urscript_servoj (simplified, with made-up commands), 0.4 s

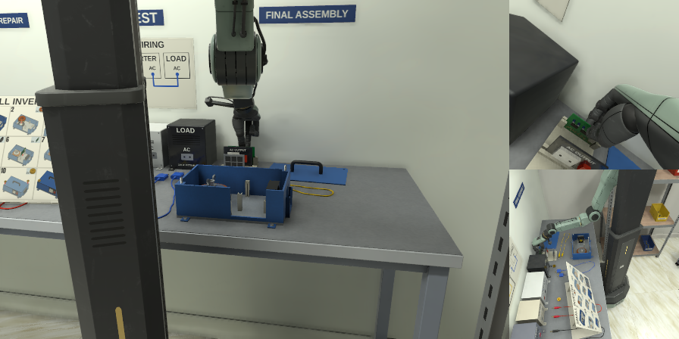R joints -77 16 68 -11 -44 16, 230 603 68, 3 6 -100, 41 91 7, 0, tips 20 48 148, 30 64 149, 8 64 150, -13 49 71. Torso joints 830. Base. Camera -46 -611 381, 24 92 -30, 97 -25 0
servoj([-1.3398, 0.2752, 1.1870, -0.1880, -0.7649, 0.2824])
rq_move(255)
set_thumb([0.020, 0.048, 0.148])
set_index([0.030, 0.064, 0.149])
set_middle([0.008, 0.064, 0.150])
set_ring([-0.013, 0.049, 0.071])
set_torso([0.830])
set_base([0.000, 0.000, 0.0000])

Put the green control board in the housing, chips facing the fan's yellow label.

servoj([-1.3348, 0.2597, 1.3023, -0.1519, -0.8590, 0.2284])
set_thumb([0.021, 0.066, 0.141])
set_index([0.029, 0.057, 0.147])
set_middle([0.007, 0.053, 0.145])
set_ring([-0.013, 0.051, 0.068])
